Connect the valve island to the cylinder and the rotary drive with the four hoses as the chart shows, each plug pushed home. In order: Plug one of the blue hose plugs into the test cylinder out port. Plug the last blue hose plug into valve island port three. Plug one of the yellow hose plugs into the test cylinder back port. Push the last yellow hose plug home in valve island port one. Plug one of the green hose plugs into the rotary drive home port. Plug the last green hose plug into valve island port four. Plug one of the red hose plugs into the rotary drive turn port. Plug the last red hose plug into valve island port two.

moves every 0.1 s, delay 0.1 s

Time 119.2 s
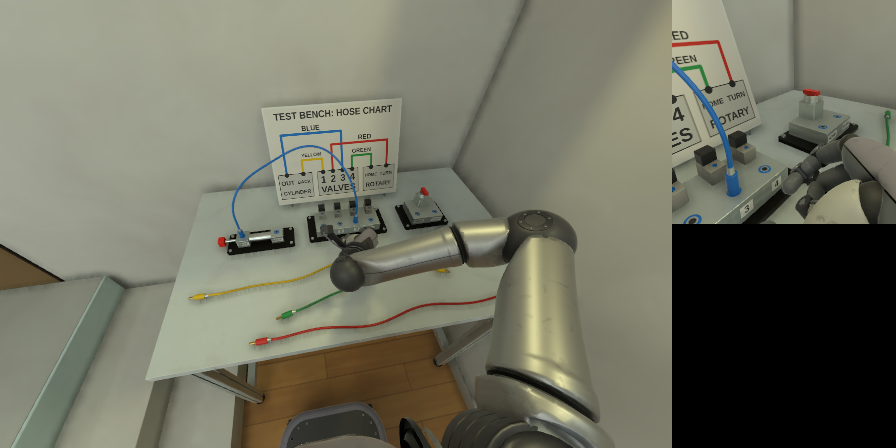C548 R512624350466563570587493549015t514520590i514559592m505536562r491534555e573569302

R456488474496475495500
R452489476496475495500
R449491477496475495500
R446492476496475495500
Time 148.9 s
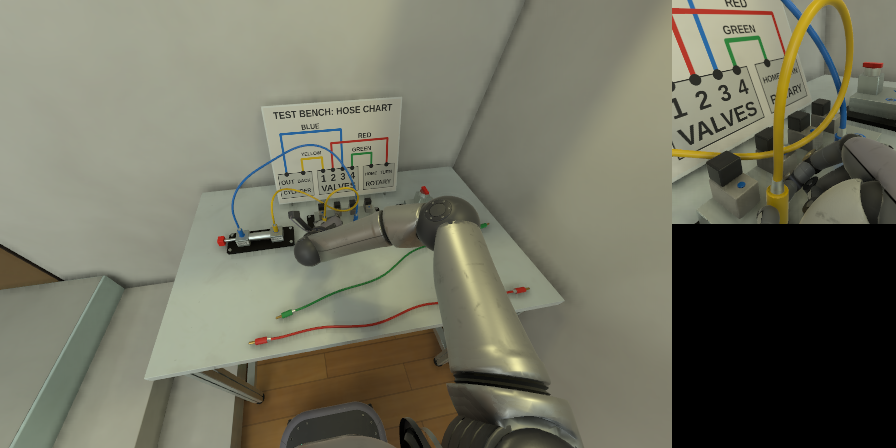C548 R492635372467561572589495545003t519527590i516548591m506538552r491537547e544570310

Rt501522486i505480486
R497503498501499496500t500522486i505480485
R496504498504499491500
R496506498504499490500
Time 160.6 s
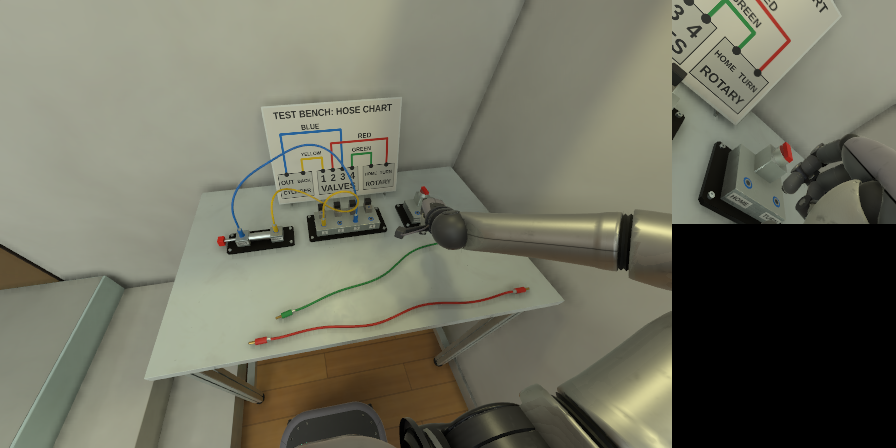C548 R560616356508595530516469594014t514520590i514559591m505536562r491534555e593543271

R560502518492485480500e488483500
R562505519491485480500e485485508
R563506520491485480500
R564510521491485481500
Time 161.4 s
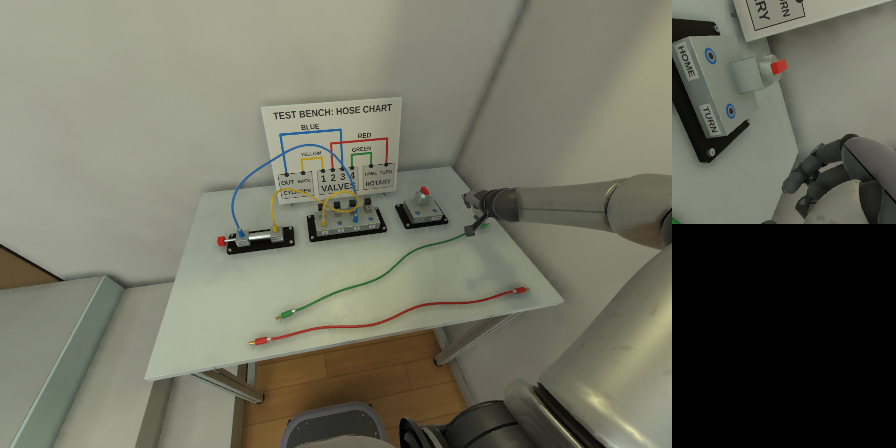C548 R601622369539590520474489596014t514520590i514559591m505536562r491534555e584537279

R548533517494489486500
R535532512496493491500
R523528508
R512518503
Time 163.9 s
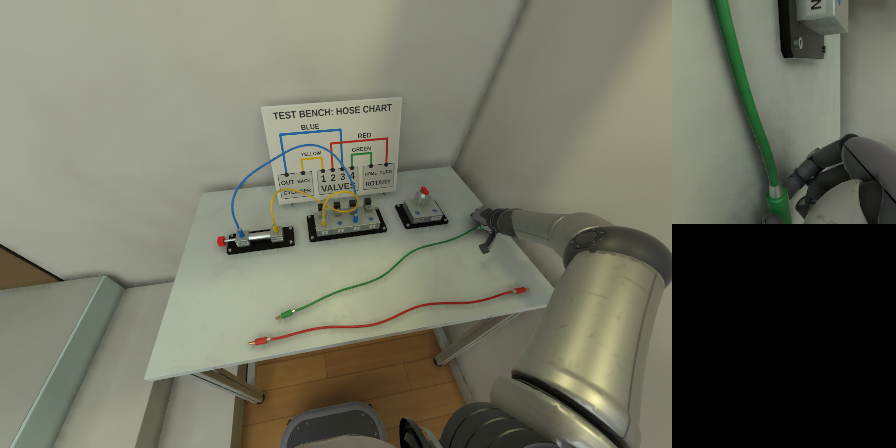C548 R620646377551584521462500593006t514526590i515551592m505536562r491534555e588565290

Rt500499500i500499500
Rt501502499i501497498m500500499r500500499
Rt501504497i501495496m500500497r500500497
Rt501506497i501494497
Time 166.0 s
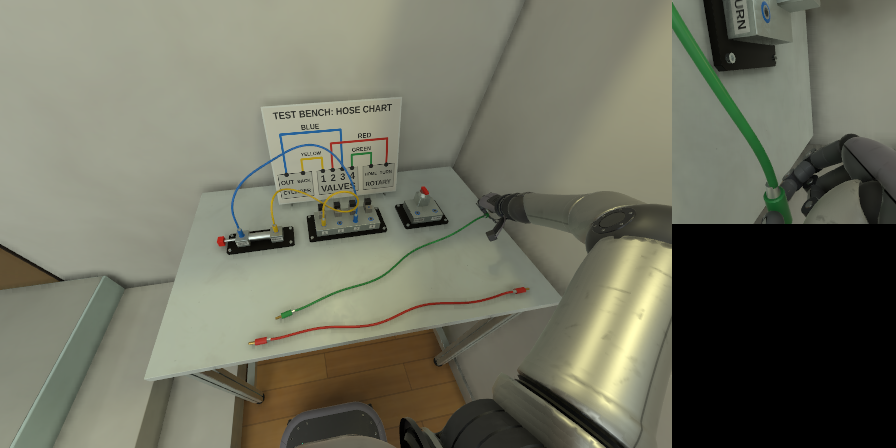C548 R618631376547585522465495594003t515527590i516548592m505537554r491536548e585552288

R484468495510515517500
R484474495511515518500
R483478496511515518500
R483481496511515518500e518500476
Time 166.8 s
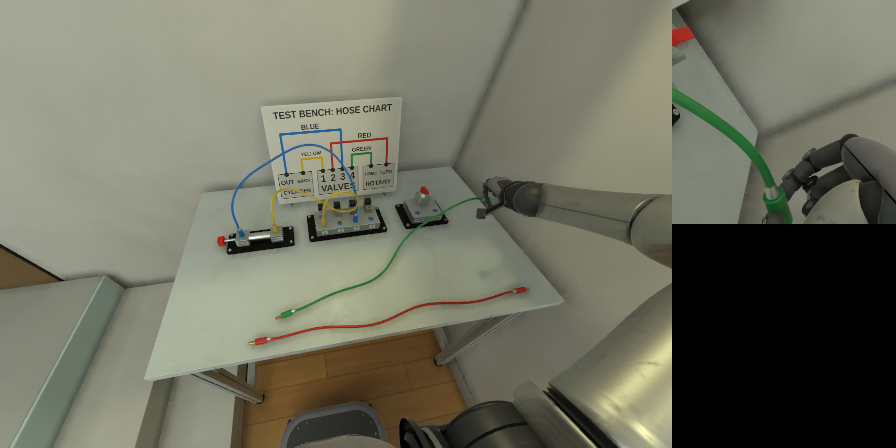C548 R607615374522593531504467594003t514527590i516548592m505537553r491536547e593545274

R481490496511514518500
R482492496511515517500
R481492496511515517500
R481494496511515517500
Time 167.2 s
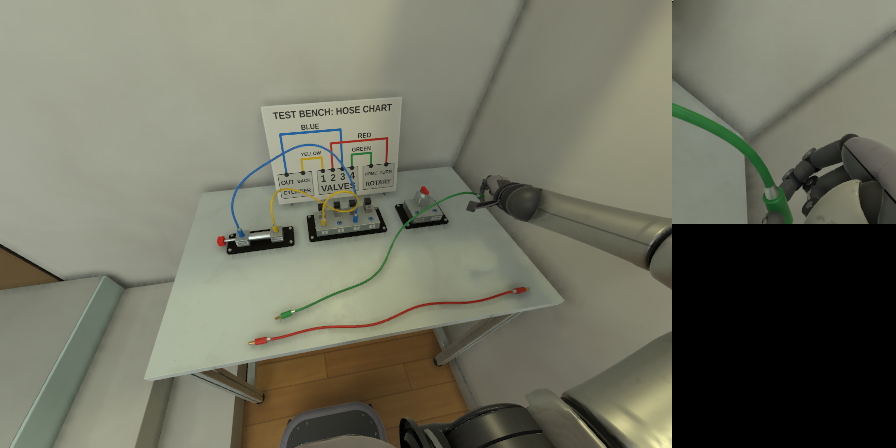C548 R602612373509592539526460588003t514527590i516548592m505537553r491536547e600552267

R481495496511515518500
R482497496511515518500
R482497497511515518500
R481499497511515518500
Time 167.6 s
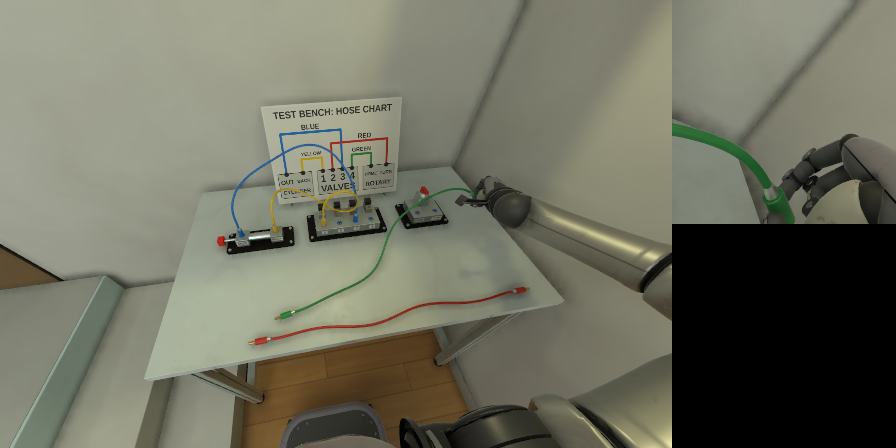C548 R596610373499587549547457577003t514527590i516548592m505537553r491536547e604561263

R481500497511515518500
R481501497511515518500
R481502497511515517500
R481503497511515517500
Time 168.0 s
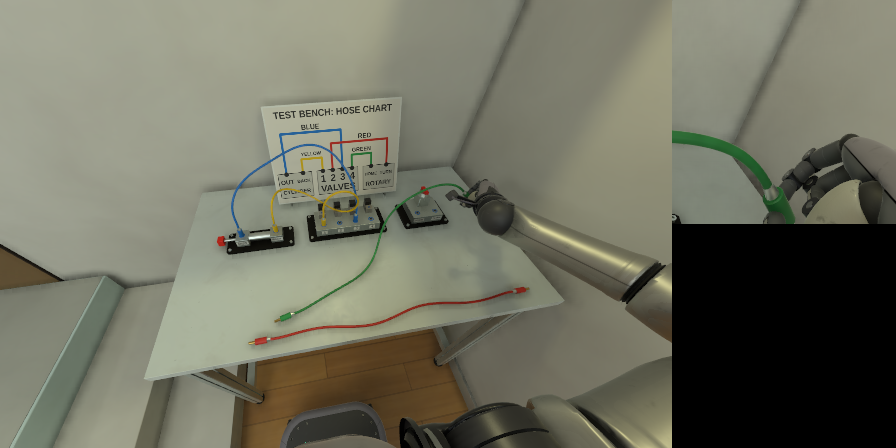C548 R590610372492580560567460562003t514527590i516548592m505537553r491536547e605567263

R480505498511515517500t503511495r500500499
R480506498511515518500
R480507499511515518500
R481509499511515518500
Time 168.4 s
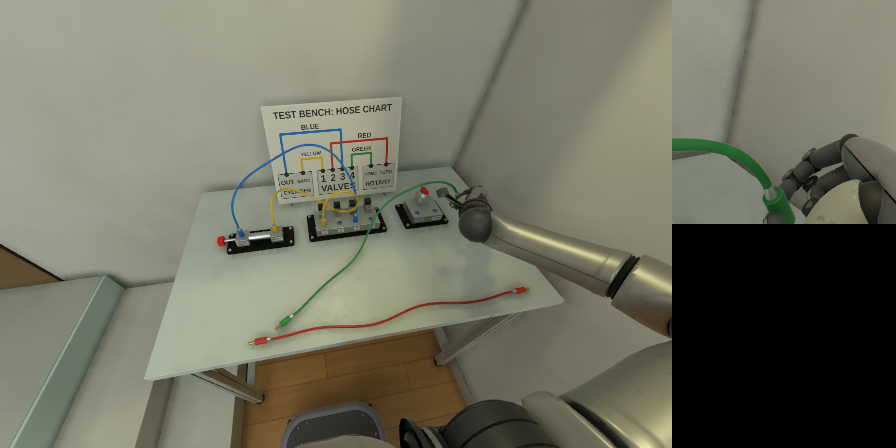C548 R584611372488570570583468546003t514527590i516548592m505537553r491536547e603565267

R480510499511515518500
R481512500511515518500
R481514501511515518500
R482517502510514517500
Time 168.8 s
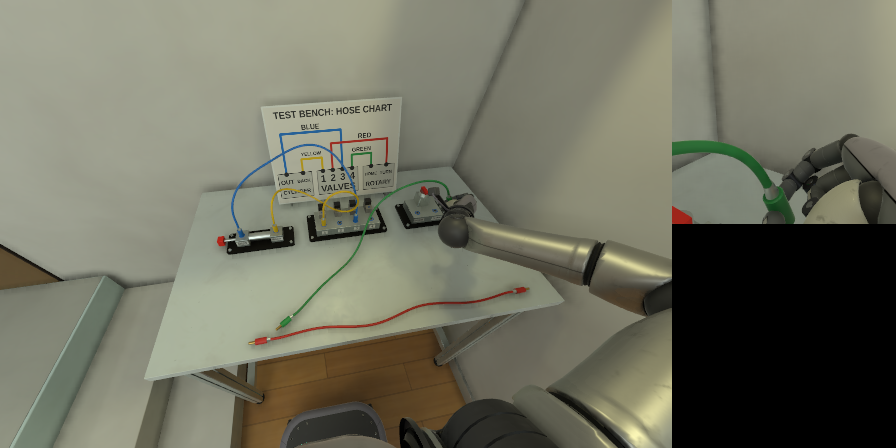C548 R578614372488559580594481528003t514527590i516548592m505537553r491536547e599563274

R483519503510513516500
R485521504508510512500
R488521505505508509500
R491520505
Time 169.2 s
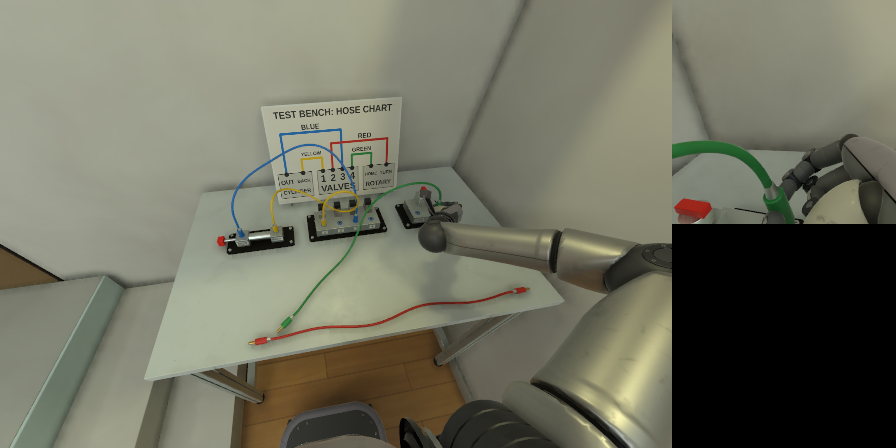C548 R573620373491548587599496513003t514527590i516548592m505537553r491536547e594563283

R494518505
R496512504
R498506502
hold
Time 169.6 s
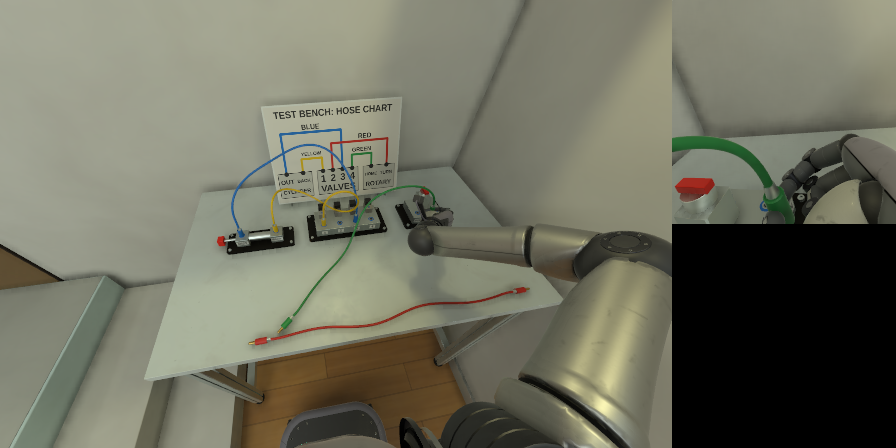C548 R571626375492546589600500509003t514527590i516548592m505537553r491536547e590564288

hold
hold
hold
R499499499501500500500
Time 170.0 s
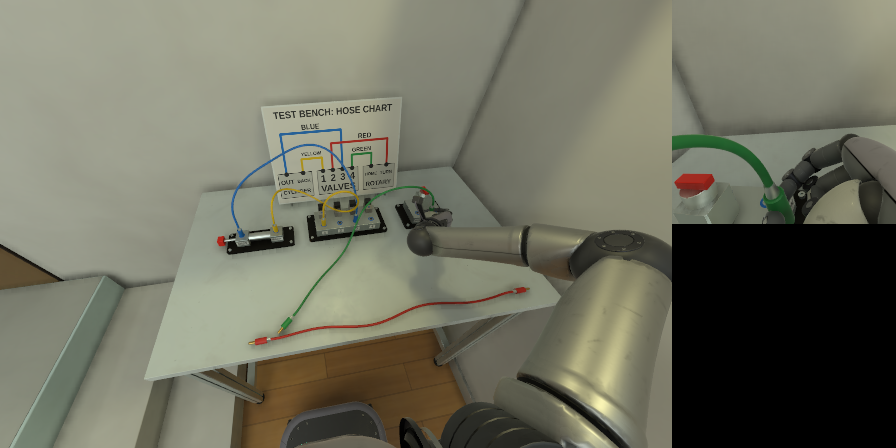C548 R571626375492546589600500509003t514527590i516548592m505537553r491536547e589565289

R498499502
R495500509
R491502517502500501500
R489504522503500502500
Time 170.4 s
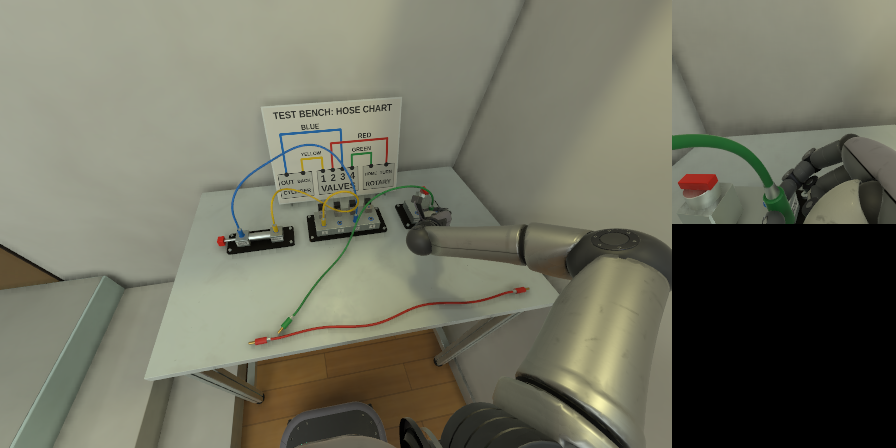C548 R570626377492545589600500509003t514527590i516548592m505537553r491536547e589565289

R489506523504500504500
R490509520504500504500
R493509514503500504500t503511496
R495506508
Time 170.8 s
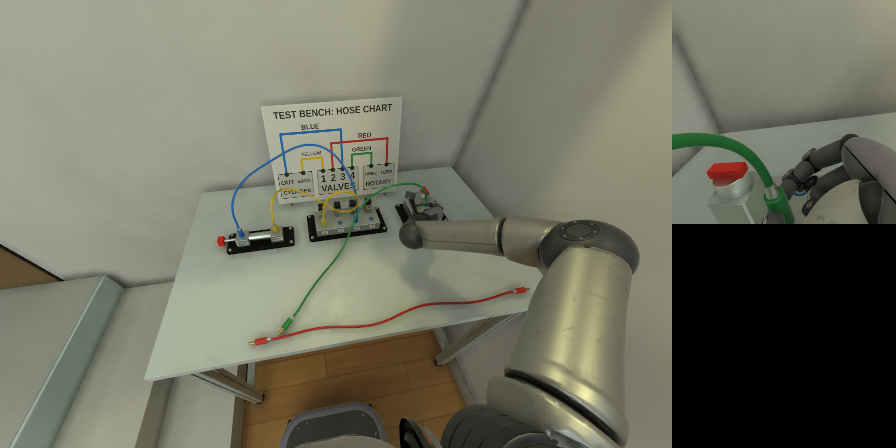C548 R567629384491541591600504509003t514527590i516548592m505537553r491536547e583566294

hold
hold
hold
hold
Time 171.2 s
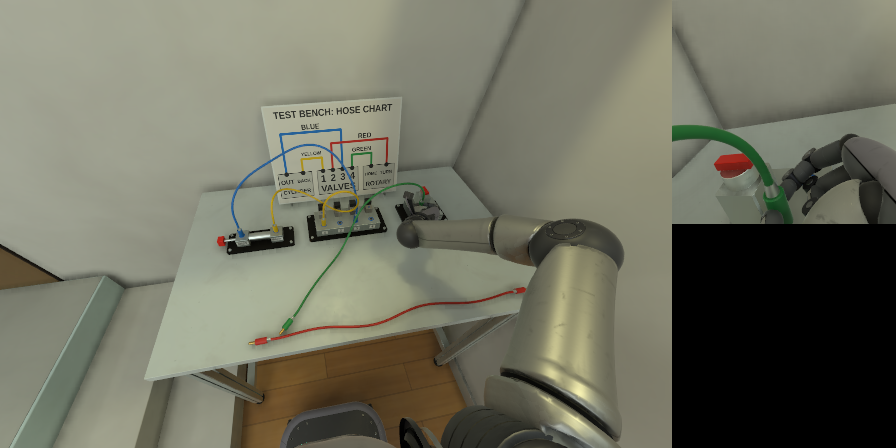C548 R567630385490540591599505509003t515527590i516548592m505537553r491536547e581568296

hold
R499499499501500500500
hold
hold
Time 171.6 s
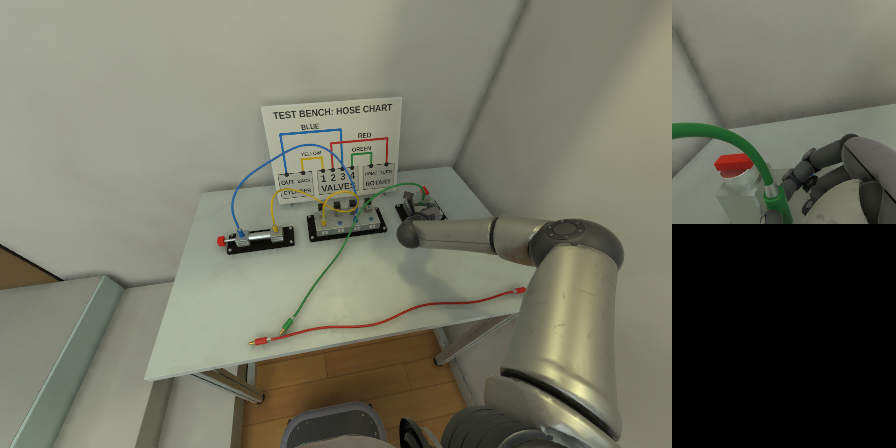C548 R567630385490540591599505509003t516527591i516548592m505537553r491536547e581568296

hold
hold
hold
hold
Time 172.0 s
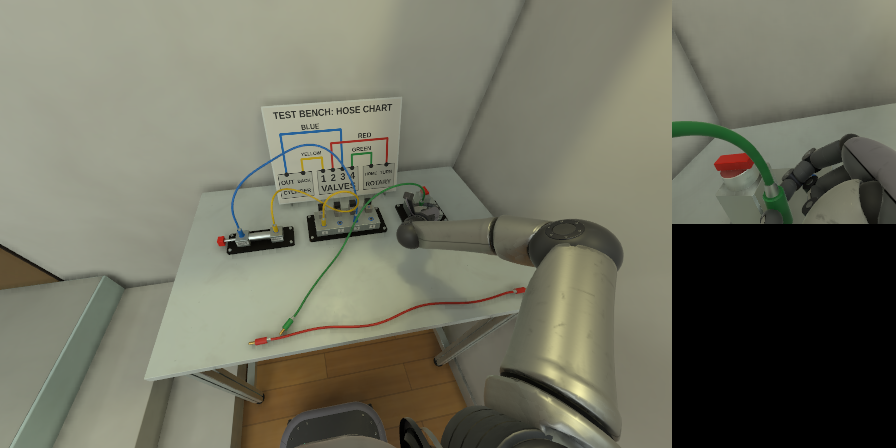C548 R567630385490540591599505509003t516527591i516548592m505537553r491536547e581568296

hold
hold
hold
hold
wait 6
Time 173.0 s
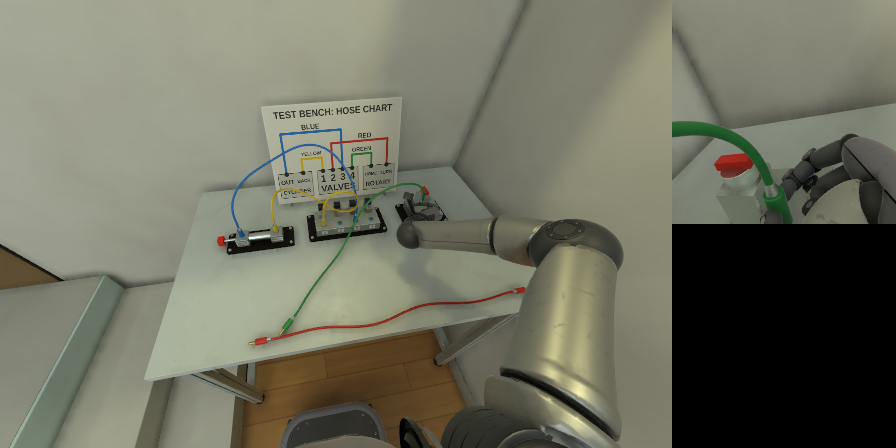C548 R567630385490540591599505509003t516527591i516548592m505537553r491536547e581568296

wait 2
R500500499498500497500
R500501498496500494500
R500502498496500494500
R499503498
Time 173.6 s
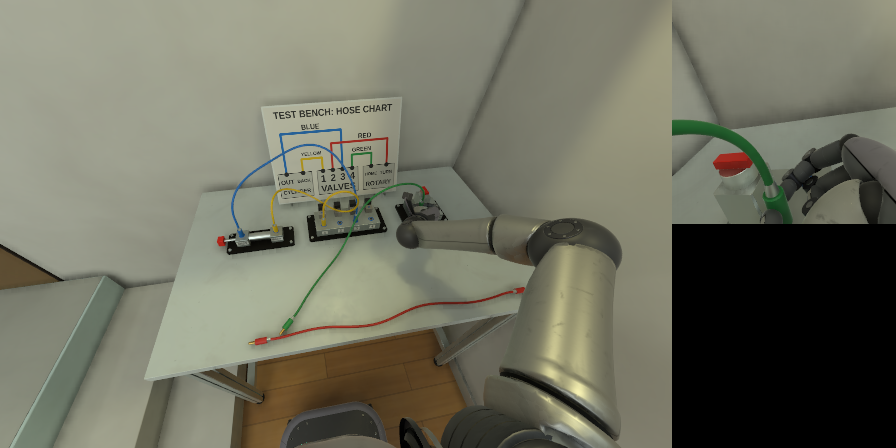C548 R567630385491542590600502509003t516527591i516548592m505537553r491536547e581568296

R499504499
R499505499
hold
R499503500
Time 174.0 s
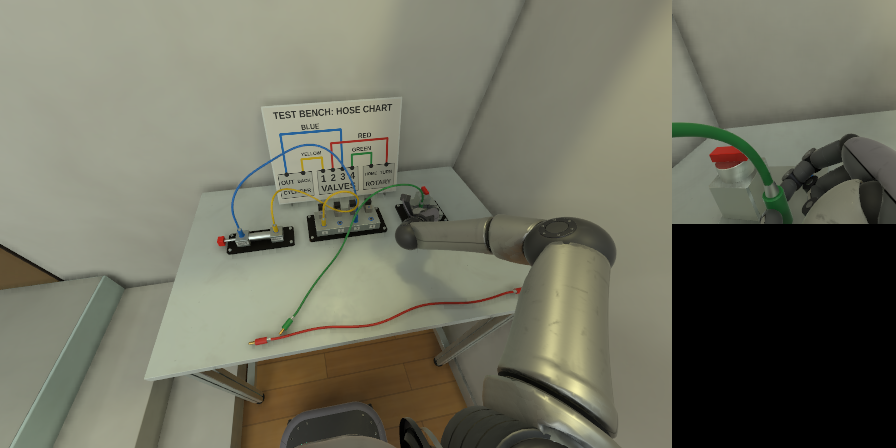C548 R567632385492544590600500509003t516527591i516548592m505537553r491536547e580568297

hold
R499502499499500500500
R499502499495500499500
R499502499490499499500
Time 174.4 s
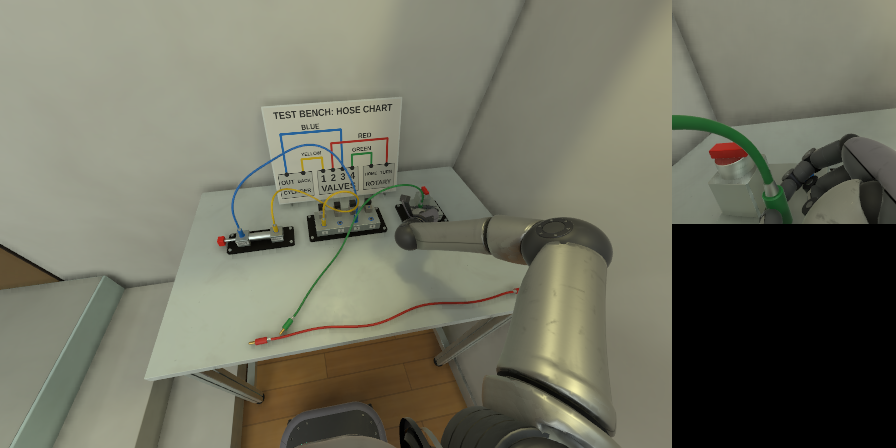C548 R567633385492544590600500509003t516527591i516548592m505537553r491536547e580568298

R499503499486499499500t501512493i501488493
R499503499486500499500t501515492i502486492
R499503499489500499500t501517491i502484490
Rt502519489i502482487
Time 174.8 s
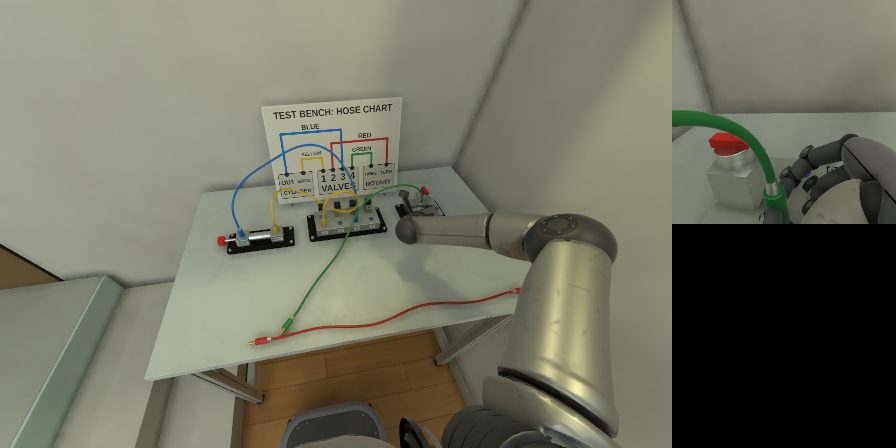C548 R567634385492555583600500509003t517528590i517548592m505537553r491536547e580566298

R499503499t502520487i504481485
Rt502522486i505479484
hold
hold
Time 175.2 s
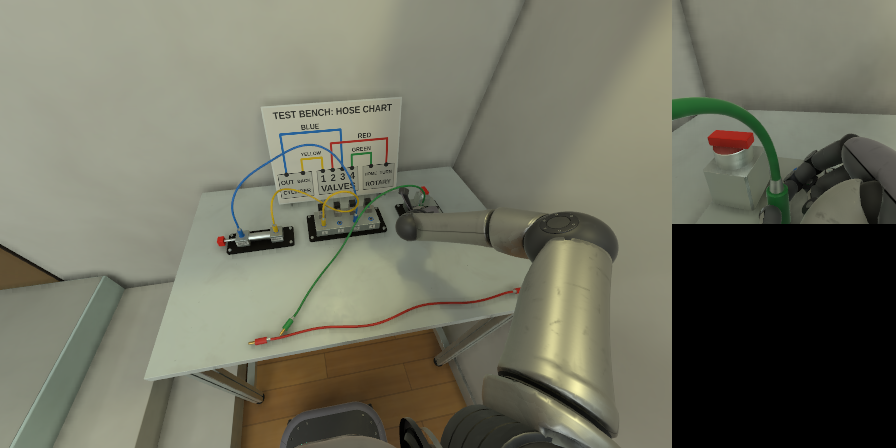C548 R567634385493558581600500509002t518528590i515548592m505537553r491536547e579566298

R496503498500500494500
R495504498501500488500
R495507498501500487500
R495510498500500490500
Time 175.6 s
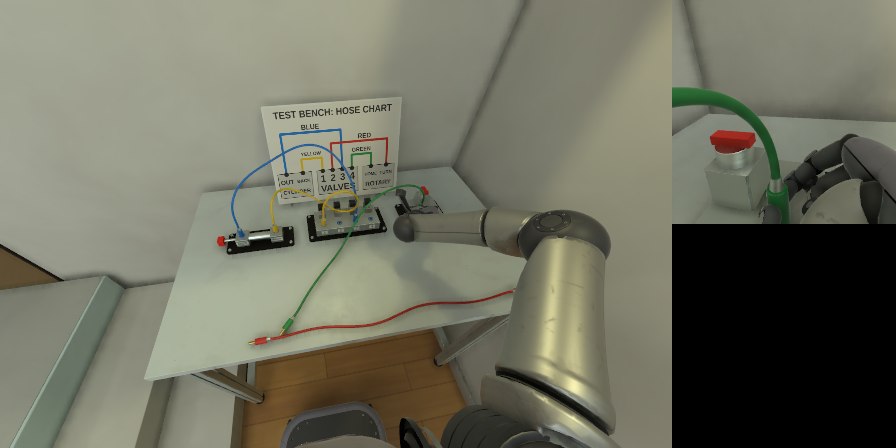C548 R567634385497558581599493509002t518529590i515549592m505537553r491536547e577566299

R496511498500500494500
R496514498
R496517498499500498500t499520486i505479483
R496518498499499498500
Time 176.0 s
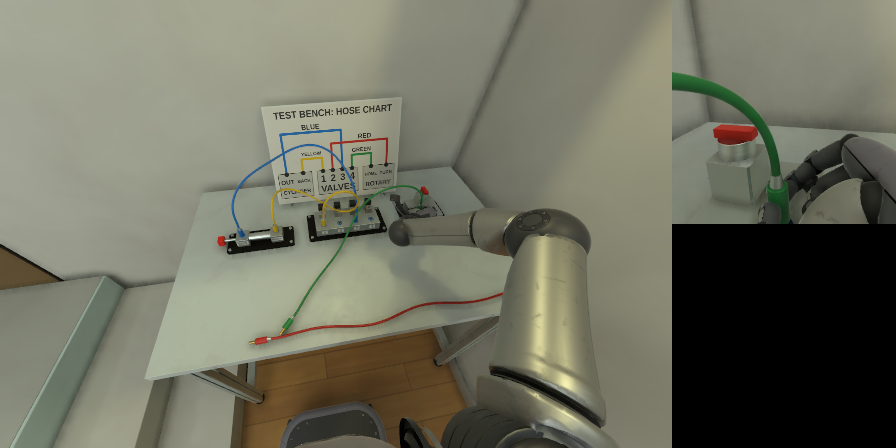C548 R567636386502557582599485508001t520530590i515549592m505537553r491536547e574567301

R496518498499499497500
R496512499
R498505498498500502500
R499499498498500508500
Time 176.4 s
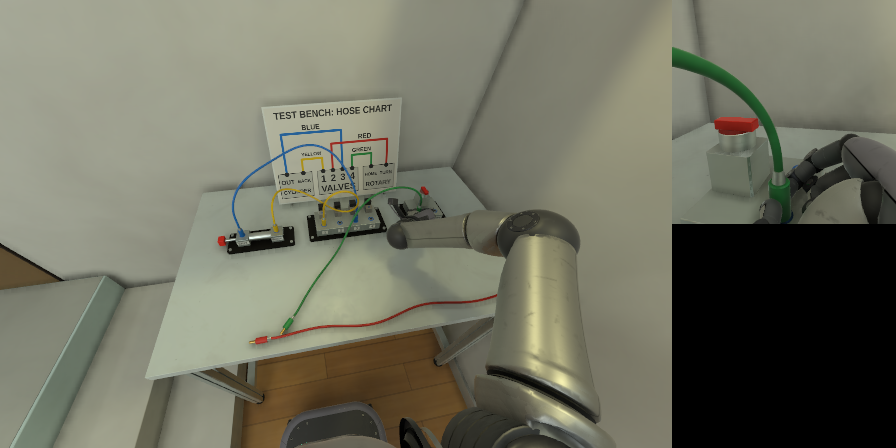C548 R567637386503556583598482509000t520531589i516550591m505537553r491536547e573569303

R500497498498500509500
hold
hold
hold
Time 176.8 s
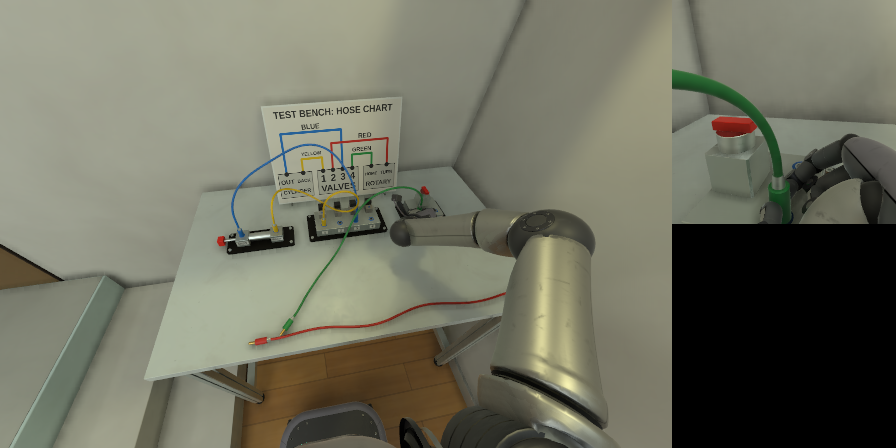C549 R567637385499558582599490509001t519530589i515549592m505537553r491536547e575567300

hold
R499498498
R499497498t499516491i503482489e504502498
Rt500506497i501493497
R499497498t500499500i500501500
Rt501498500i500502500
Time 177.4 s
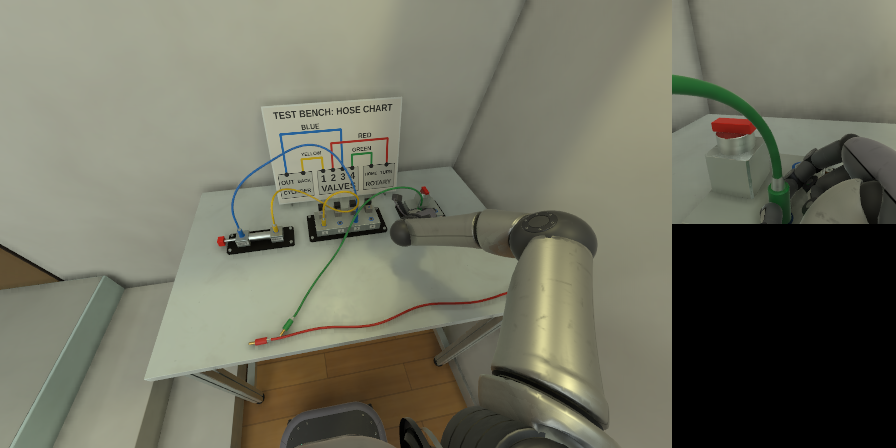C549 R567636385498558582599490509001t518529590i516550592m505537553r491536547e576568300

Rt501497499i500503499
Rt500496500i499504500
Rt498492500i499508499m500499504r500499504
Rt496494501i499506500m500499506r500498505
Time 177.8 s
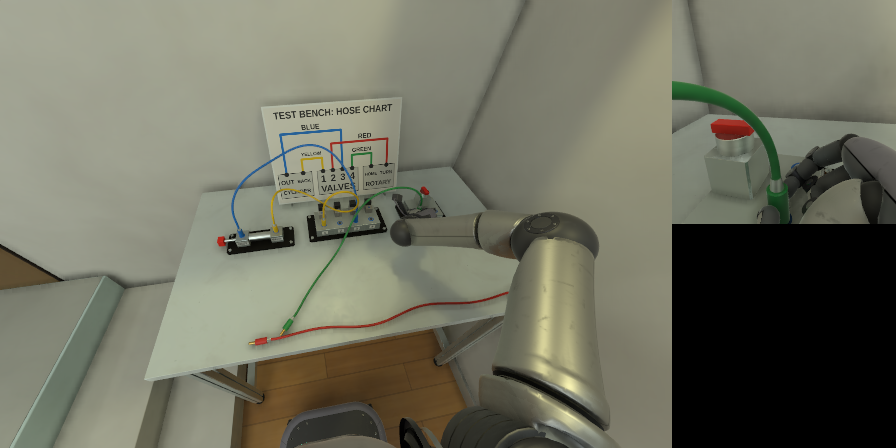C548 R567636385498558582599490509006t519526589i515553592m505537553r491536547e576568300

Rm500499506r500498506
Rt497499500m500500505r500499505
Rr500500504
Rt499500500m500501503
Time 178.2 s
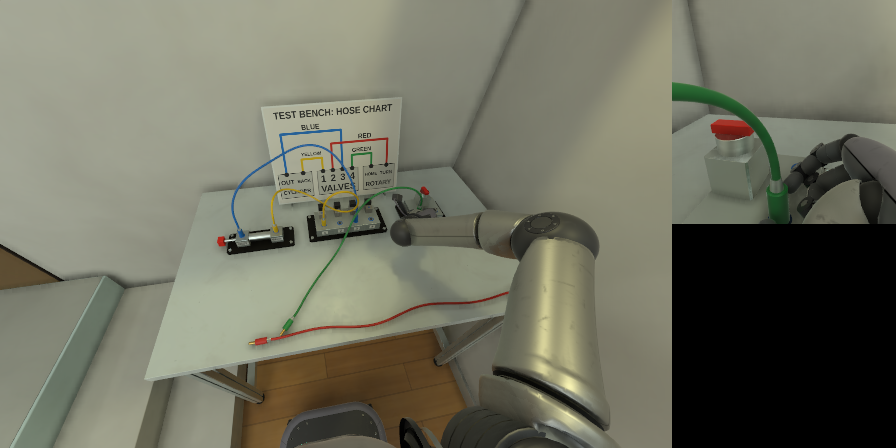C548 R567636385498558582599490509014t515520590i514559592m505536560r492534553e577568300

R499498498
R499496494
R499493488
R499488477i500499500
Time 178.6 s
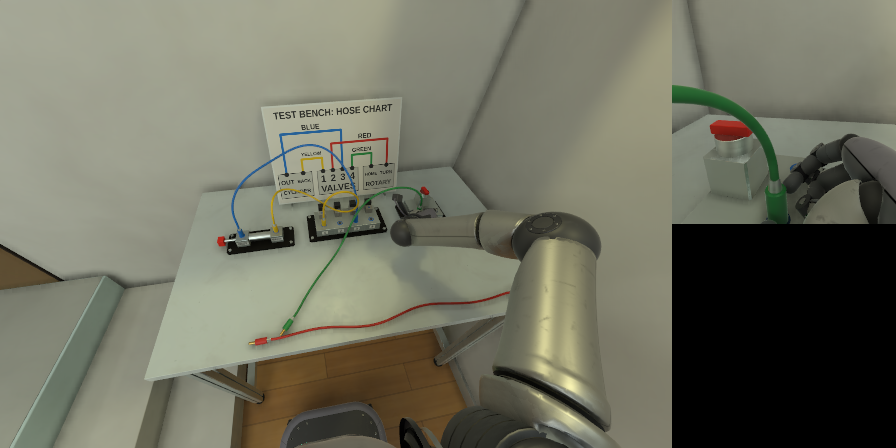C548 R567636384498558582599490509015t514520590i514559592m505537562r492534555e577568299

R499483467500499499500
R497480458499494499500
R495478454499488498500
R492480455498482497500
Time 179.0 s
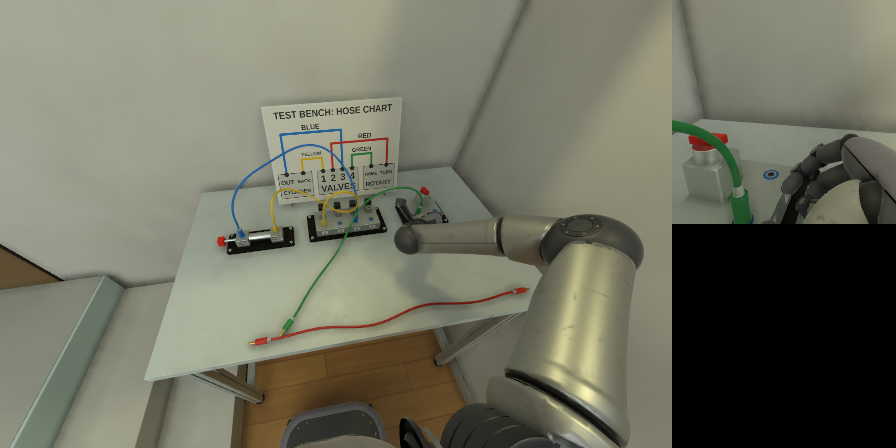C548 R566631374496558581599490512015t514520590i514558592m505537563r492534555e583564295

R489482459498478496500
R486485464498476496500
R484487468498475496500
R482488471498474496500
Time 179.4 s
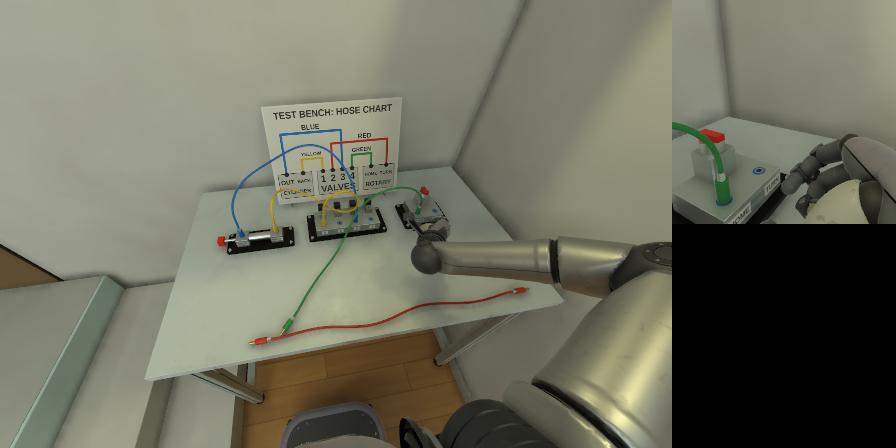C548 R563625361480561577593486534015t514520590i514558592m505537563r492534555e595561282

R481489473498474496500e534538441
R478490475497473496500e530566434
R476491478498473497500e521583433
R475491481498473497500e510575443
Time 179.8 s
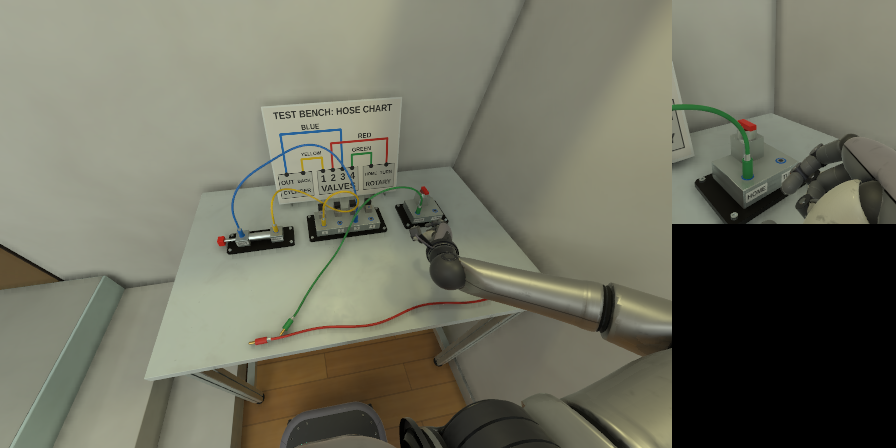C548 R557622352463564567579484559015t514520590i514558592m505537563r492534555e605570264

R476491483499474496500
R477491484499474495500
R477492484499474495500
R475493484498474496500
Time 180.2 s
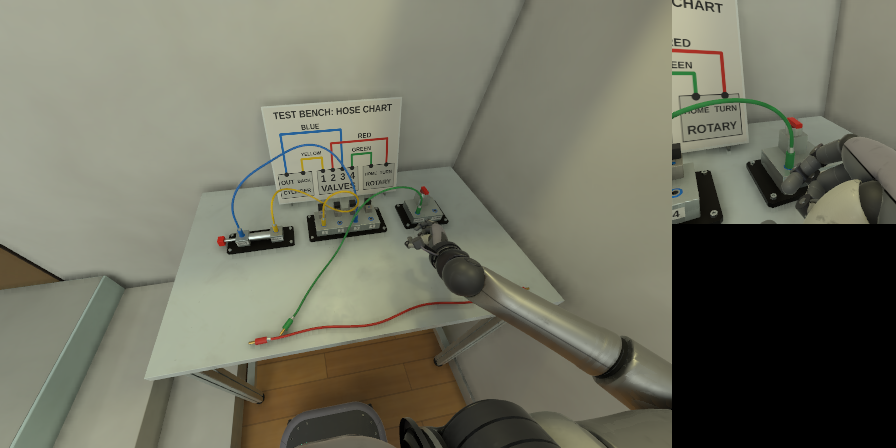C548 R549620347448567553558483579015t514520590i514558592m505537563r492534555e608589249

R473494484498474496500
R471494484498474496500
R469495483498474496500
R467496482498474496500
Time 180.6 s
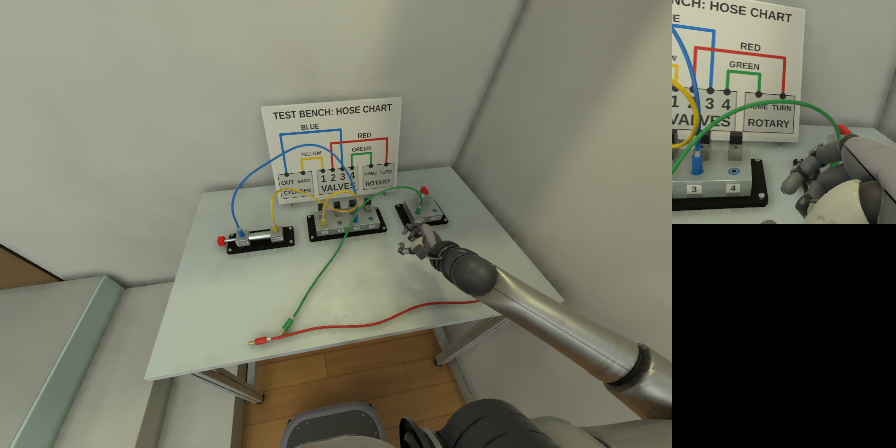C548 R540618341439571535533483593015t514520590i514558592m505537563r492534555e608589246

R465497482498474496500
R463497481498473496500
R462498481498473496500
R460499479497474496500
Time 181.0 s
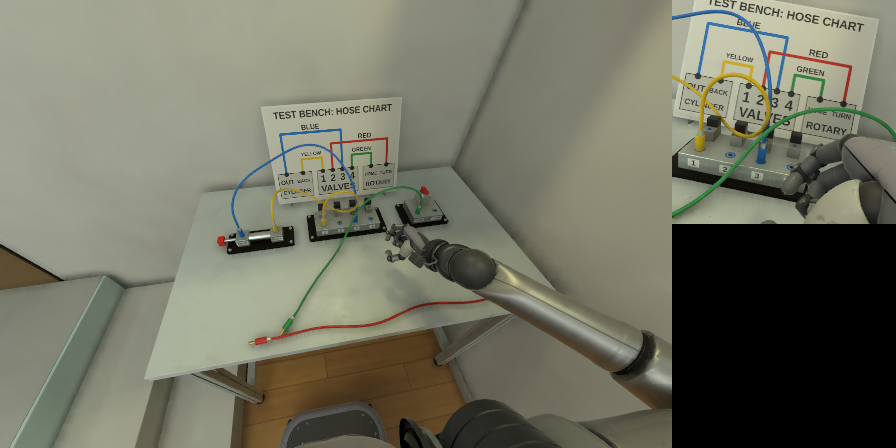C548 R530617334435574515505484599015t514520590i514558592m505537563r492534555e609584249

R459500479497474496500
R457501478497474496500
R457502478498474496500
R456503478498474496500
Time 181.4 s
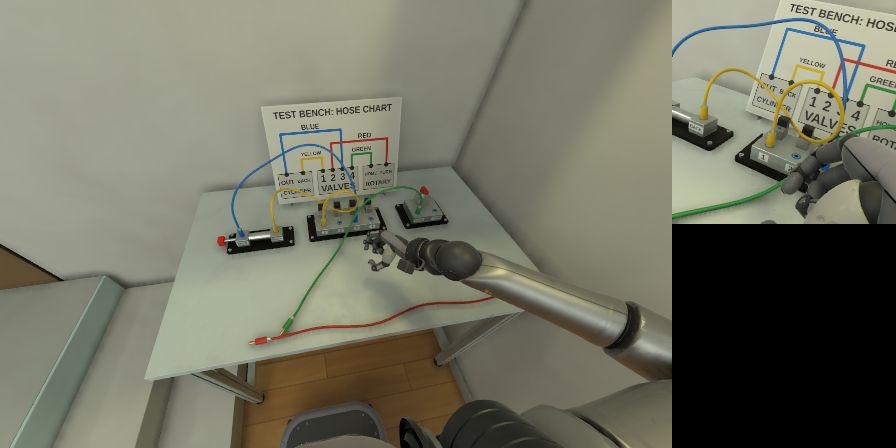C548 R517618327437578495476487596015t514520590i514558592m505537563r492534555e607578258

R456505478498474496500
R455506478497474496500
R454508478497474496500
R454510479498474496500
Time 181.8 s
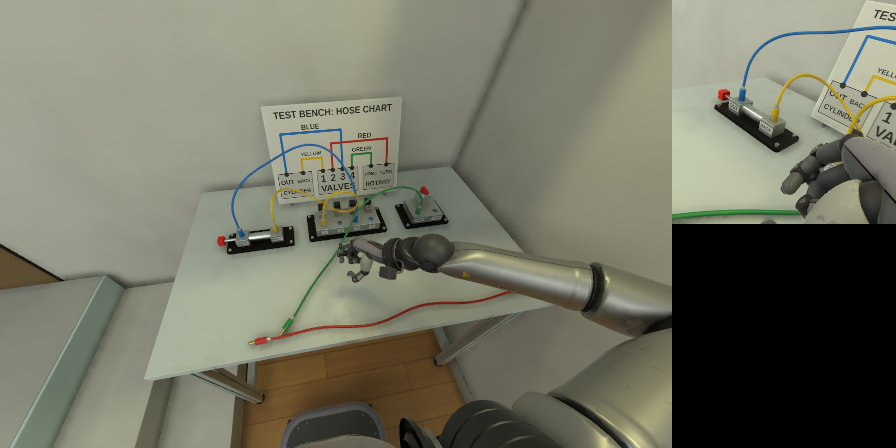C548 R504619319445580476450491586015t514520590i514558592m505537563r492534555e603570270

R453513480498474496500
R453517481498474496500
R453521481498475496500
R457527481498477496500e463521540
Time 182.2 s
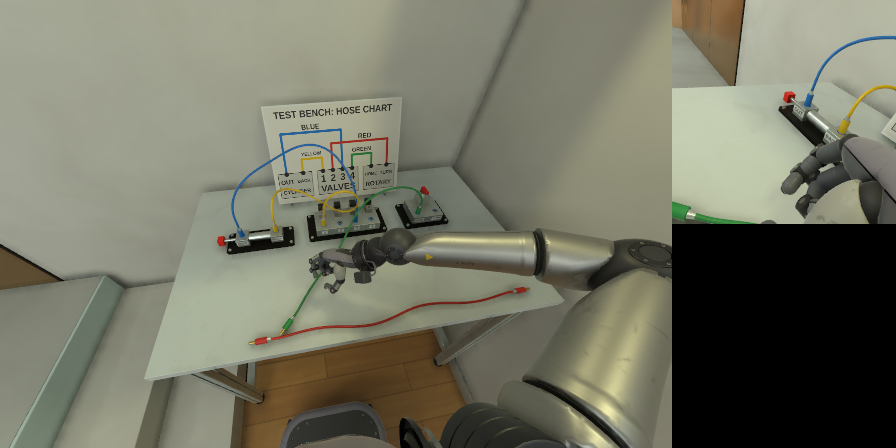C548 R490624313458581460427496568015t514520590i514558592m505537563r492534555e592565286

R462531482498480497500e466531533
R472531485e474531523
R482528489e483523514
R490518493500498500500e490512507
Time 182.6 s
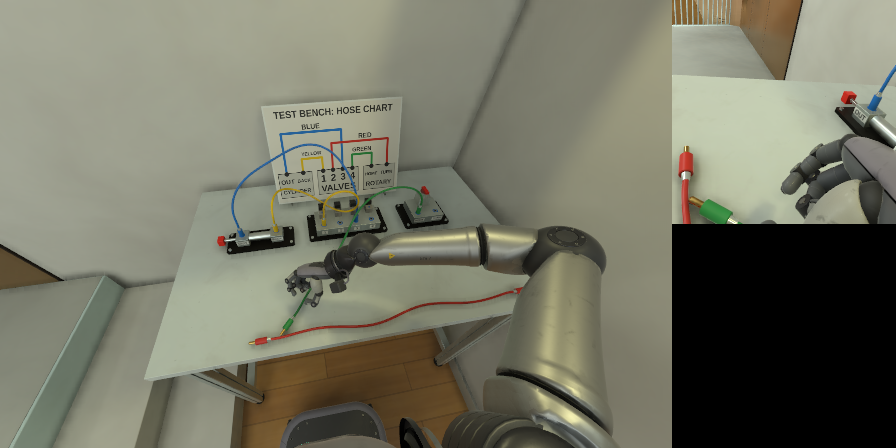C548 R480633307470582451415500552015t514520590i514558592m505537563r492534555e581572297

Re496505503
hold
R499501499
hold
